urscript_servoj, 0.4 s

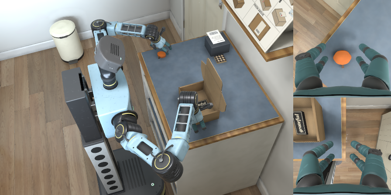R joints 135 66 -115 130 -77 86 -29, 392 -223 163, 21 0 -98, 0 -100 0, 40, tips 18 -28 131, 19 28 131, -19 28 131, -19 -28 131. L joints 116 97 -117 129 -117 84 -18, 414 434 60, 32 27 -91, 63 -77 -1, 77, tips 18 47 131, 19 -46 131, -19 -45 131, -19 45 131. Torso joints 623. Base. Camera 70 -973 1422, 9 61 -78, 96 -26 -10
servoj([2.3505, 1.1535, -2.0006, 2.2768, -1.3403, 1.5019, -0.5030]) # right
rq_move(164) # right
set_thumb([0.018, -0.028, 0.131]) # right
set_index([0.019, 0.028, 0.131]) # right
set_middle([-0.019, 0.028, 0.131]) # right
set_ring([-0.019, -0.028, 0.131]) # right
servoj([2.0306, 1.6968, -2.0441, 2.2433, -2.0438, 1.4581, -0.3073]) # left
rq_move(79) # left
set_thumb([0.018, 0.047, 0.131]) # left
set_index([0.019, -0.046, 0.131]) # left
set_middle([-0.019, -0.045, 0.131]) # left
set_ring([-0.019, 0.045, 0.131]) # left
set_torso([0.623])
set_base([0.000, 0.000, 0.0000])

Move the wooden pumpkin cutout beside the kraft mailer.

set_middle([-0.019, 0.028, 0.132]) # right
set_ring([-0.019, -0.029, 0.131]) # right
servoj([1.9752, 1.6918, -2.0838, 2.2348, -2.1064, 1.3931, -0.2569]) # left
rq_move(69) # left
set_thumb([0.018, 0.049, 0.131]) # left
set_index([0.019, -0.049, 0.131]) # left
set_middle([-0.019, -0.048, 0.131]) # left
set_ring([-0.019, 0.048, 0.131]) # left
set_base([0.000, 0.000, 0.0001])
